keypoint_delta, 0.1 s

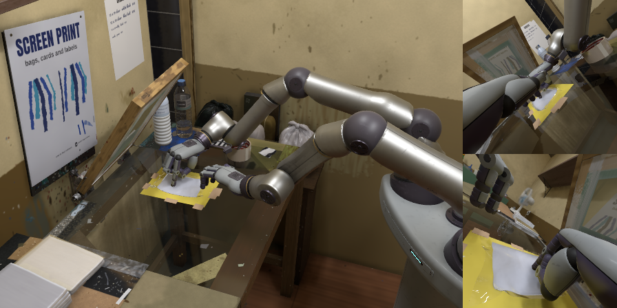R -188 881 1217, -40 84 -37, -63 -54 -56, 0, tips 24 49 88, 22 52 137, 6 36 99, -11 31 89. L -38 855 1114, -39 87 29, 62 49 -62, 0, tips 71 -105 87, 27 -98 126, 5 -103 133, -16 -96 127. Camera 895, 0 54 84, 100 0 0

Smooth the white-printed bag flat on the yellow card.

R500503500500499499500500499t499500500i500499500m500500500r500500500 L498512514499501497493496502i500500500r500500500
